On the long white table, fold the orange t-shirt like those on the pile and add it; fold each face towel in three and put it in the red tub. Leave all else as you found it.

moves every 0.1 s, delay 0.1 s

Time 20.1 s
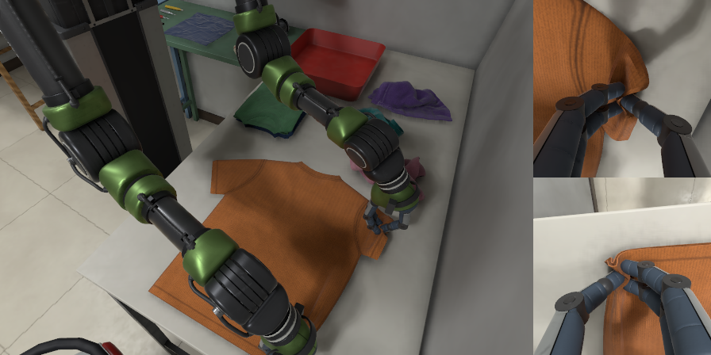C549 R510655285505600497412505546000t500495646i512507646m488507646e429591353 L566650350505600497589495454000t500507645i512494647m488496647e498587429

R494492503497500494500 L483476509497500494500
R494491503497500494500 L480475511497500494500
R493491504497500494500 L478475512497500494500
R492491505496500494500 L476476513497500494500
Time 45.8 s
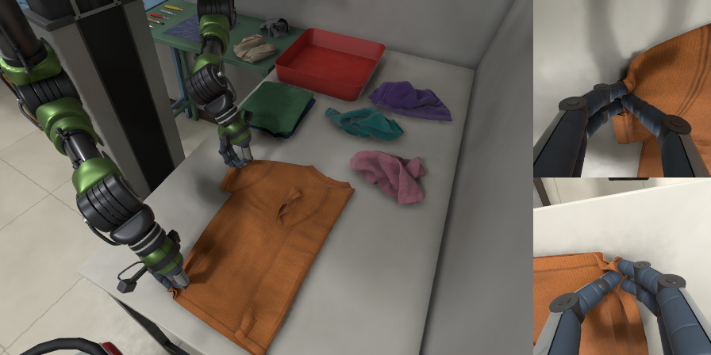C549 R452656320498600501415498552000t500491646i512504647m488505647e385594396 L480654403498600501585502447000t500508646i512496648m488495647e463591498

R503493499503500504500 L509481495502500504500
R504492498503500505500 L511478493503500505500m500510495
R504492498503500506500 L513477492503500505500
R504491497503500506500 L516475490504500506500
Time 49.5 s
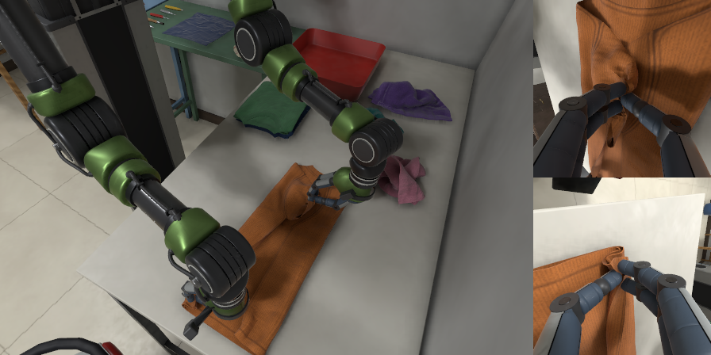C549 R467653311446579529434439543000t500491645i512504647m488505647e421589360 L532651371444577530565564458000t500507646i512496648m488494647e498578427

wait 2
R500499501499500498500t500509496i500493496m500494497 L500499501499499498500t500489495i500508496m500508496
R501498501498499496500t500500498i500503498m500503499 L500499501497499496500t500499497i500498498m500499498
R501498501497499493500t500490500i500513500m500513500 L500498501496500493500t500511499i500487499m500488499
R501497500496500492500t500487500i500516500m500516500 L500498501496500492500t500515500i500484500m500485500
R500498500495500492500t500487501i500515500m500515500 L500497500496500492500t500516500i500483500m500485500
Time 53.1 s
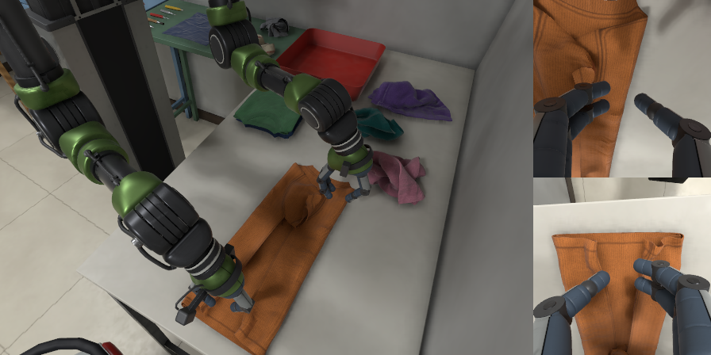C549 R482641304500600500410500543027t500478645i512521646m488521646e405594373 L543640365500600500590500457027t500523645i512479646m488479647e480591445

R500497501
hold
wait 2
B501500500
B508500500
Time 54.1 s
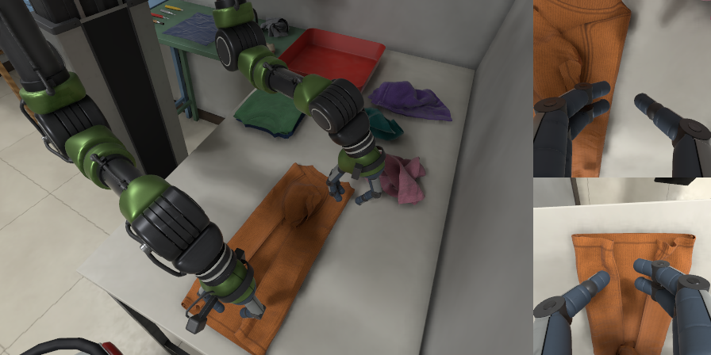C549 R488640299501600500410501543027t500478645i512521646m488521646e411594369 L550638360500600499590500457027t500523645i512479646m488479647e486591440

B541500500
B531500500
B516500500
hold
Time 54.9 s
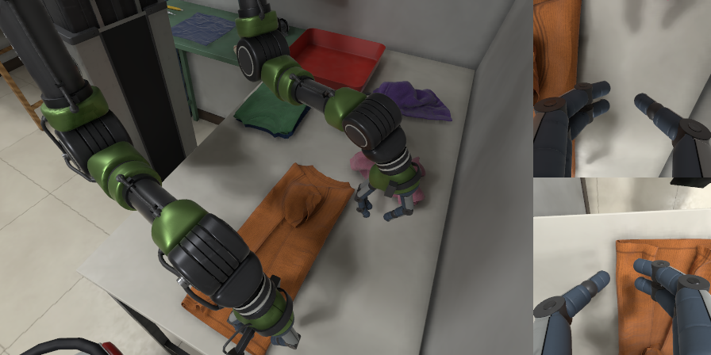C549 R500640290501600500410501543027t500478645i512521646m488521646e424594358 L562638351500600499590500457027t500523645i512479646m488479647e499591430

hold
hold
hold
hold
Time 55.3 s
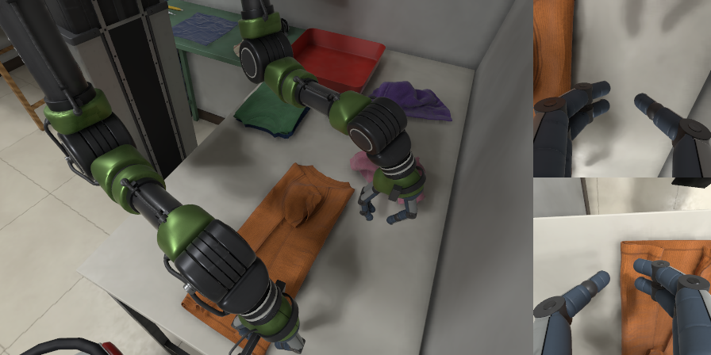C549 R501641289500600500410500543027t500478645i512521646m488521646e424594358 L563639350500600500590500457027t500523645i512479646m488479647e499591430

hold
hold
hold
R499500501500499500500t500493500i500507500m500507500 L498499498499496500500t500506500i500494500m500493500
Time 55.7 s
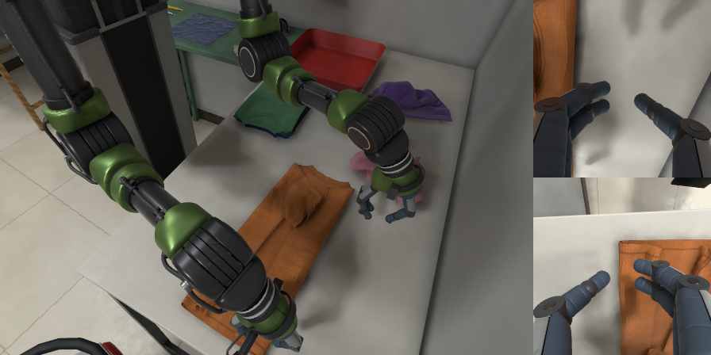C549 R501640289500600500410500543027t500478645i512521646m488521646e424594358 L563639350500600500590500457027t500523645i512479646m488479647e499591430

R497499503500497500500 L495499497498492501500t500507500i500493500
R495499504500495500500 L492498494497485501500i500494500
R494498505500494500500 L491498491496481501500
R494499505500493500500 L490497489495478501500
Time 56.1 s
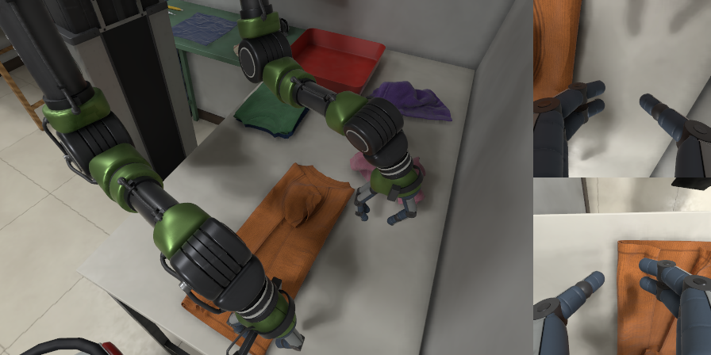C549 R500640290500600500408500540039t500471645i512527646m488527646e424595358 L561639349499600497594500467039t500529645i512473647m488473647e499591429

R494499505500493500500 L489498488495477502500
R494499506500493500500 L488498488495476502500
R493499506500492500500 L488498488495476502500
R493499506500492500500 L488498488495476502500
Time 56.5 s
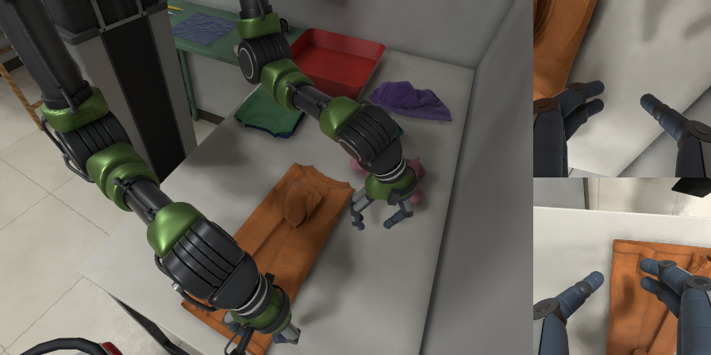C549 R498640291500600500405500533040t500471645i512528646m488528646e423595359 L558638344499600492600501492041t500529645i512472647m488472647e499590426

R493499505500492500500 L488498489494476503500
R494499505500493500500 L488498489494476503500
R494499505500493500500 L489498489494476503500
R494499506500493500500 L488499488495476503500
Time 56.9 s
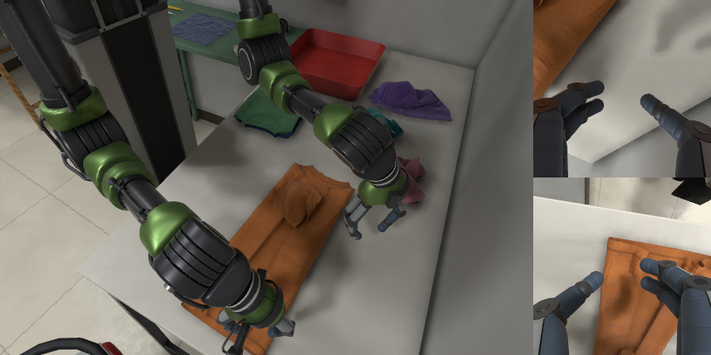C549 R496640293500600500403500524040t500471645i512528646m488528646e421595360 L554638340499599485598504519041t500529645i512472647m488472647e499589423

R493499506500492500500 L488499489495476504500
R493499506500492500500 L488499489494477504500
R493499506500492500500 L488499489493477504500
R494499505500493500500 L488500490492477503500
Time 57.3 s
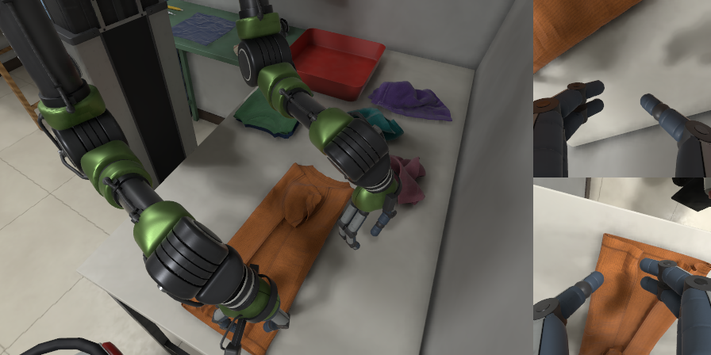C549 R494640294500600500401500515040t500471645i512528646m488528646e420595361 L550638336500598478589510544041t500529645i512472647m488472647e499587419

R493499505500493500500 L488499489492477503500
R494499505500492500500 L487499489491477504500
R494500506500492500500 L487499489491478504500
R494500506500492500500 L487500490491478504500
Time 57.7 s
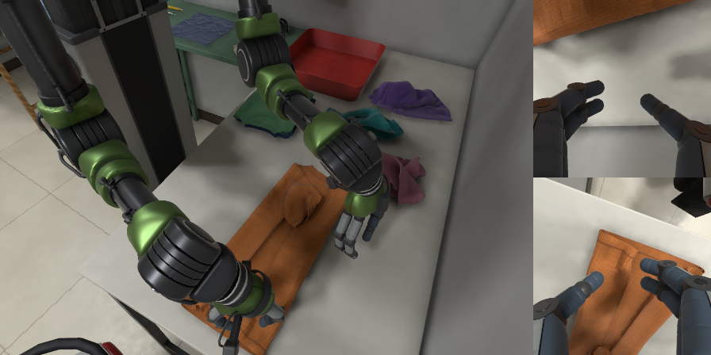C549 R492640296500600500400500507040t500471645i512528646m488528646e419595362 L547638332503595470574518564041t500529645i512472647m488472647e499587417

R493500506500493500500 L487500490491478504500
R493500506500493500500 L487500490491478505500
R493500506500492500500 L487499490491478506500
R494500506500492500500 L488499490492478506500
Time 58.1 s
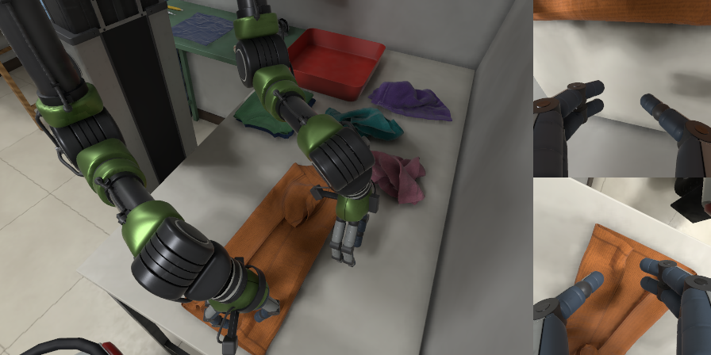C549 R490640297500600500400500499040t500471645i512528646m488528646e418595363 L543638328508592462555528578041t500529645i512472647m488472647e498586416

R494499505500492500500 L488499490493478507500
R494500505500493500500 L488500490493478507500
R494500505500493500500 L488500490493478508500
R493500506500493500500 L488500490493478508500
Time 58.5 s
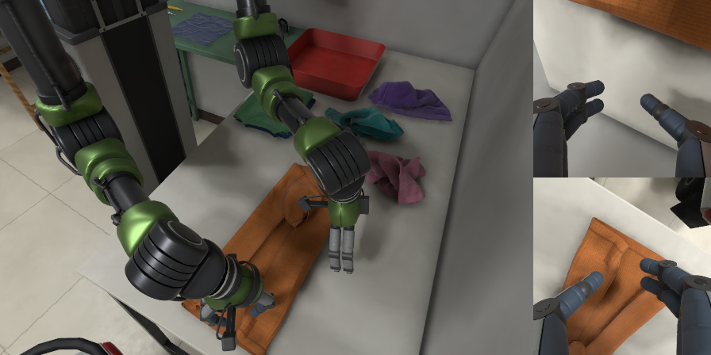C549 R488640299500600500401500490040t500471645i512528646m488528646e417595364 L539638324511589456532538587041t500529645i512472647m488472647e497586415

R493500506500492500500 L488500490493478508500
R493500506500492500500 L488500490493479508500
R494500506500492500500 L488500491493479508500
R494500506500493500500 L488501491493479509500
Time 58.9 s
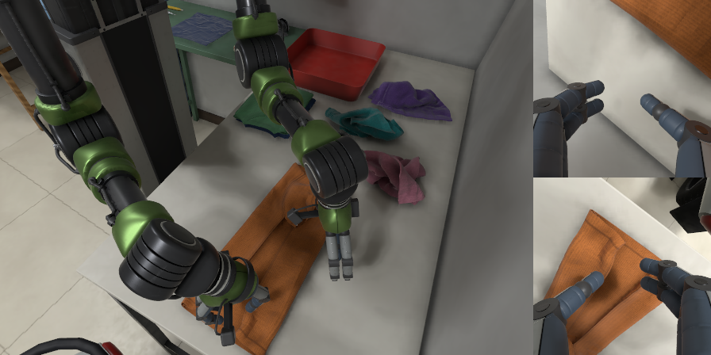C549 R486641300500600500402500481040t500471645i512528646m488528646e417595365 L535638320515587453506547588041t500529645i512472647m488472647e497585413

R494500506500493500500 L489501492494479509500
R496500504500495500500 L492500494495485507500
R497500503
hold
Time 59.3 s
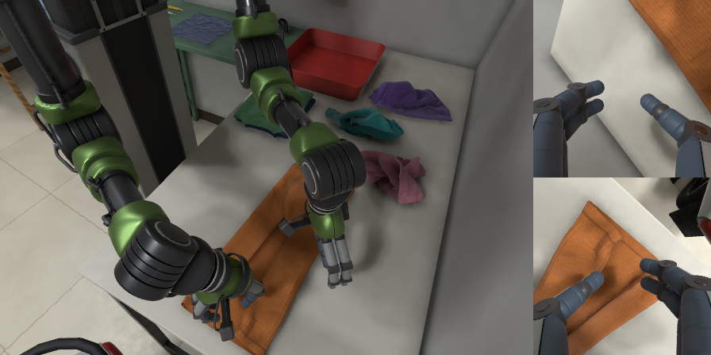C549 R484641301500600500403500474040t500471645i512528646m488528646e416595366 L532639317518585451484552584041t500529645i512472647m488472647e497584412

hold
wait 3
L500499502
L501499502
hold
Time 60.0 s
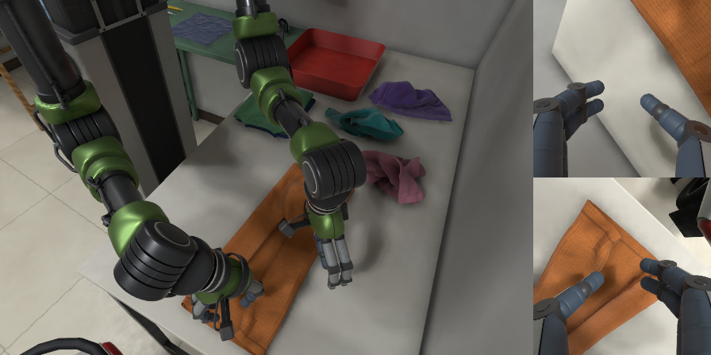C549 R484641302500600500403500474040t500471645i512528646m488528646e416595366 L532638317518585450482553583041t500529645i512472647m488472647e497584412

hold
hold
R498499502500497500500 L495500498498493503500
R496499504499495500500 L491500495496486506500
R494500506499493500500 L488501492495481509500
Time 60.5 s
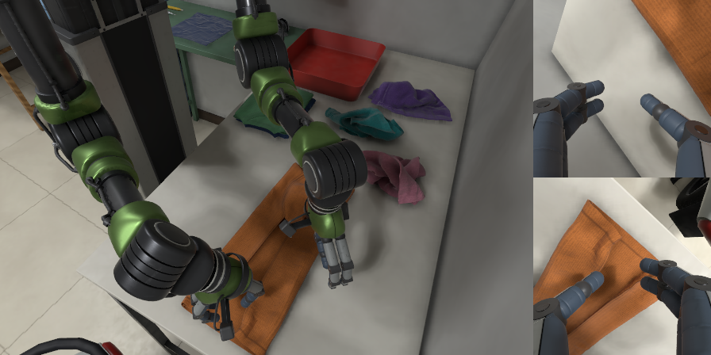C549 R484641302500600500404500473040t500471645i512528646m488528646e416595366 L532638317518585450481553583041t500529645i512472647m488472647e497584412

R493500506500492500500 L488501491494479511500
R494500506500492500500 L488501491495479512500
R494501506500492500500 L488501491495479512500
R494501506500493500500 L489501492496480512500
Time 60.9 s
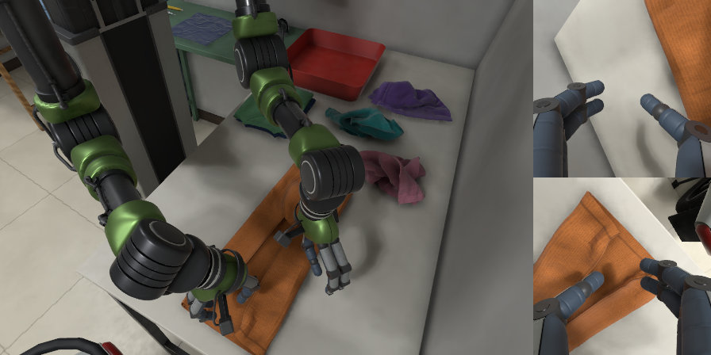C549 R482641303500600500406500465040t500471645i512528646m488528646e415595367 L528639314520584449458554573041t500529645i512472647m488472647e497584412

R493501506500493500500 L489501492496480512500
R493501506500492500500 L488501492497479513500
R494501506500492500500 L488501492498479513500
R494502506500492500500 L488501492499479512500
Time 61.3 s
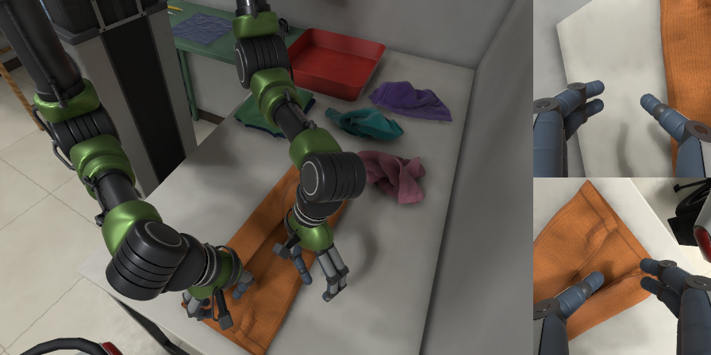C549 R480642304500600500409500458040t500471645i512528646m488528646e415595368 L525640311520584450435550558041t500529645i512472647m488472647e497584411

R494502505500493500500 L488501492500479512500
R494502506500493500500 L488501492500479511500
R494501505500493500500 L488501491501478511500
R494501506500492500500 L488501492501478511500
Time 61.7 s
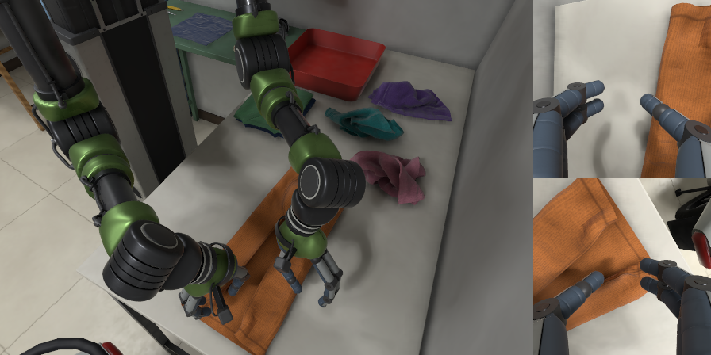C549 R478643306500600500413500450040t500471645i512528646m488528646e414595368 L521640308520587455417540540041t500529645i512472647m488472647e498582408

R493501506500492500500 L488502492501478511500
R493502506500492500500 L488502493500478511500
R493502506500492500500 L488502493501478511500
R494502505500493500500 L488502493501478511500
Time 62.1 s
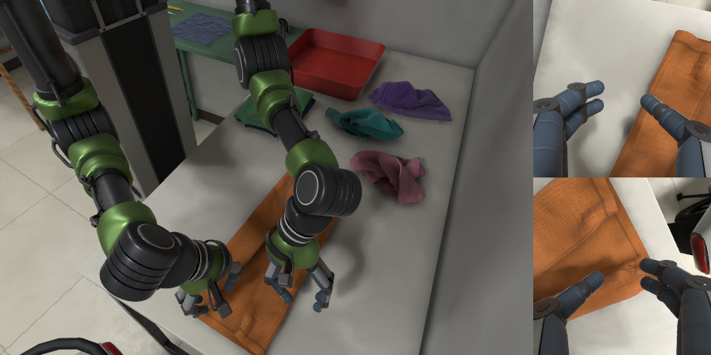C549 R476643308500600500418500443040t500471645i512528646m488528646e414595369 L517641305520590462406529518041t500529645i512472647m488472647e497581406

R494502506500493500500 L489502492502479510500
R494502506500493500500 L489503492502479510500
R494502506500492500500 L488502492503479511500
R494502506500492500500 L488503493503478511500
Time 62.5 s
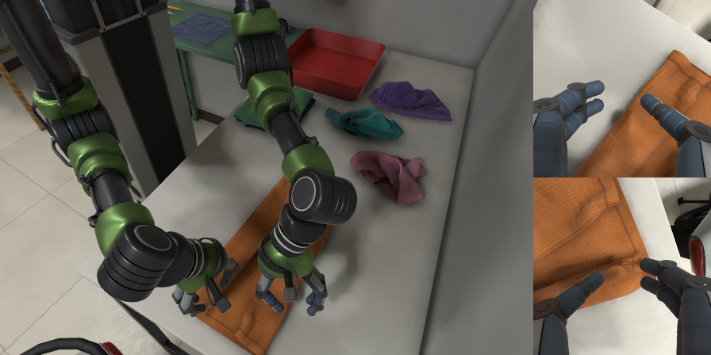C549 R474644309500600500423500436040t500471645i512528646m488528646e413595370 L513642302518593468402517494041t500529645i512472647m488472647e497580404

R494502506500492500500 L488502493504478511500
R494502506500492501500 L489503494505478510500
R494502506500493501500 L489503494505478510500
R494502506500493500500 L489503494505478509500
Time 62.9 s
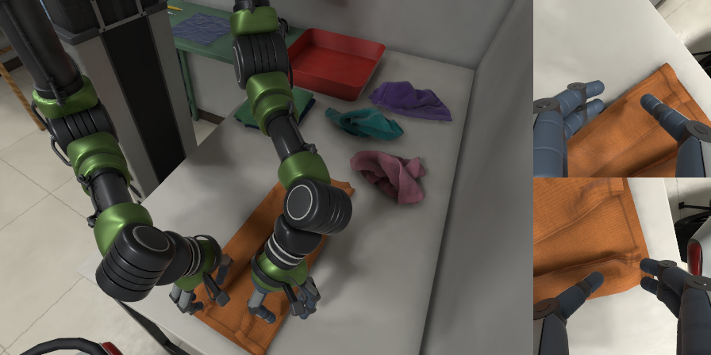C549 R472645310500600500429500429040t500471645i512528646m488528646e413595370 L509644300513596476405506471041t500529645i512472647m488472647e497578401

R493502505500493500500 L489504494505478509500
R493502505500492500500 L488504495505477508500
R493502505499492500500 L489503495506477508500
R494502506499492500500 L489503495506477507500
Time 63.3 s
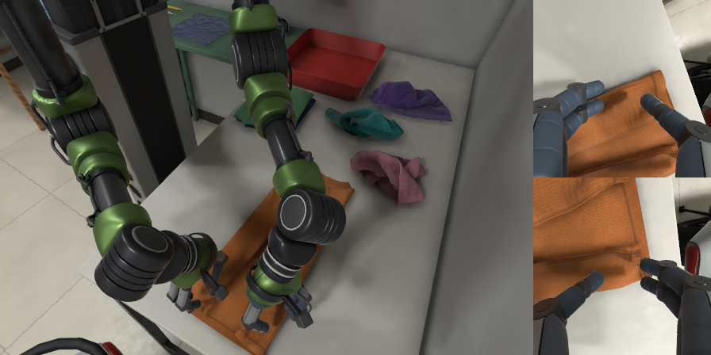C549 R470646312500600500435500424040t500471645i512528646m488528646e412595371 L506645298508599485415499448041t500529645i512472647m488472647e496576398

R494502506500493500500 L490503495506477506500
R494502506500493500500 L489504496506477505500
R494502506500493500500 L490503496506478504500
R494502505500493500500 L492503497505481504500
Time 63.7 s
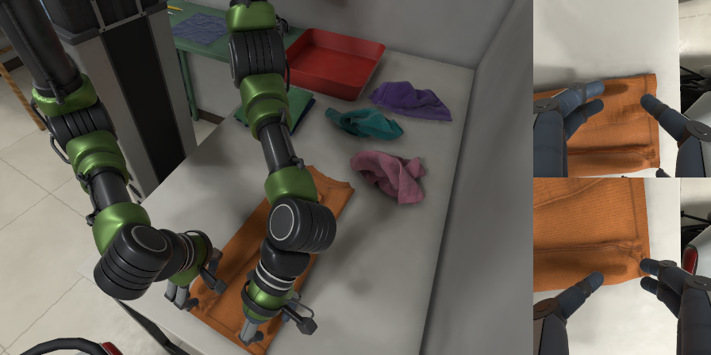C549 R468647313500600500442500419040t500471645i512528646m488528646e412595372 L502647296503600494431498427041t500529645i512472647m488472647e495574395

R496501504500495500500 L493503498504485503500
L496501499502490502500
R499500502
hold
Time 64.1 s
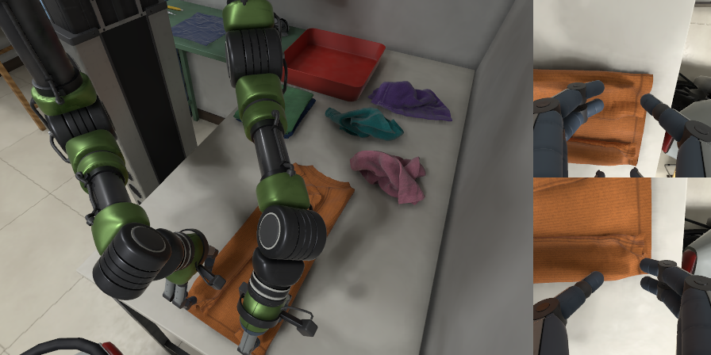C549 R467648314500600500447500415040t500471645i512528646m488528646e411595373 L500648295500600500446500416041t500529645i512472647m488472647e494572393

hold
hold
R499506501 L499505502
R499512501500499500500 L498511502
R498517500 L497517502
